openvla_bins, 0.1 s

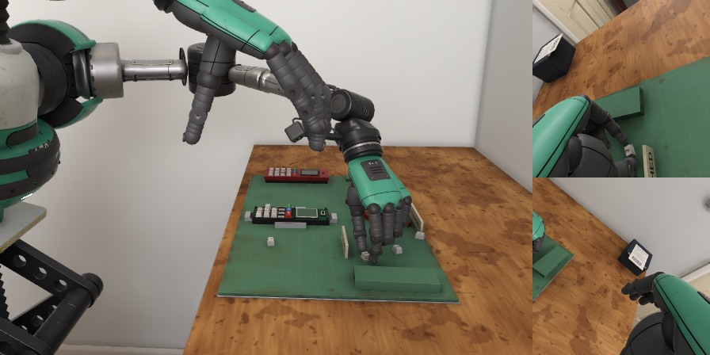R -12 -43 490, 0 95 31, 100 2 -6, 96, tips 15 -12 123, 21 106 124, 4 106 125, -13 107 122, -28 104 102. L 153 109 778, 1 95 31, -31 -29 91, 9, tips 15 -29 124, 15 -64 126, 6 -43 74, -10 -40 66, -21 -39 59. Base. Camera 365, 0 -95 -31

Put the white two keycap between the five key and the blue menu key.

128 128 128 128 128 128 255 128 128 128 128 128 128 128 128 128 128 128 128 128 128 128 128 128 128 128 128 128 15 128 126 128 128 132 127 128 128 128 128 128 128 128 128 128 128 128 128
